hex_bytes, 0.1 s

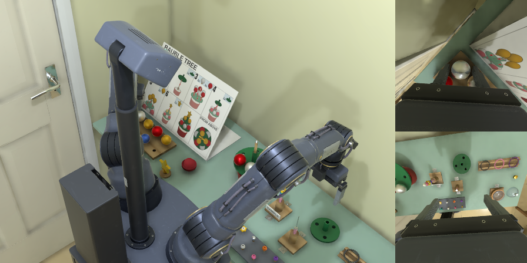R 387 1217 999, 0 100 0, 64 0 -77, 110. L -250 1458 1616, 0 100 0, 99 0 -15, 55. Base. Camera 1497, 1 70 71, 100 -2 0

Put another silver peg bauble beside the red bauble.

800800800800800800000800800800800800800DC4800800800
